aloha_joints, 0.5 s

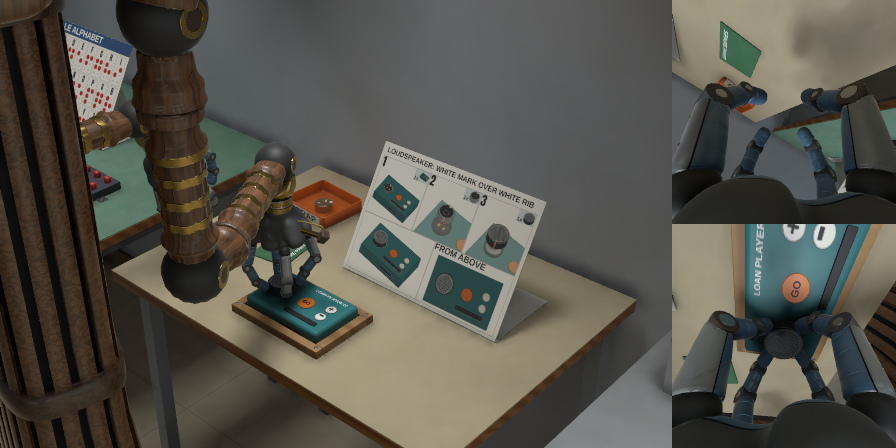R joints -22 -2 -20 96 -1 -94 -118, 406 57 65, 0 0 -100, -94 35 0, 52, tips 0 -35 178, 35 0 178, 0 36 178, -37 1 179. L joints 6 -42 5 132 -2 -59 4, 356 341 162, 48 17 -86, -84 -17 -51, 72, tips 0 46 179, 46 0 179, 0 -46 179, -46 0 179. Torso joints 630. Base. Camera -458 -1544 1286, 46 73 -51, 84 -54 -2
[0.108, -0.733, 0.093, 2.299, -0.039, -1.038, 0.073, 0.37, 0.000, 0.046, 0.179, 0.046, 0.000, 0.179, 0.000, -0.046, 0.179, -0.046, 0.000, 0.179, -0.381, -0.038, -0.346, 1.681, -0.010, -1.644, -2.060, 0.27, 0.000, -0.035, 0.178, 0.035, 0.000, 0.178, 0.000, 0.036, 0.178, -0.037, 0.001, 0.179, 0.630, 0.000, 0.000, 0.000]

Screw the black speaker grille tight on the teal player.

[0.108, -0.733, 0.092, 2.298, -0.039, -1.037, 0.073, 0.37, 0.000, 0.046, 0.179, 0.046, 0.000, 0.179, 0.000, -0.046, 0.178, -0.046, 0.000, 0.179, -0.360, -0.038, -0.364, 1.683, -0.012, -1.646, -1.136, 0.19, 0.000, -0.020, 0.171, 0.016, 0.001, 0.169, -0.002, 0.014, 0.167, -0.014, -0.001, 0.168, 0.630, 0.000, 0.000, 0.000]
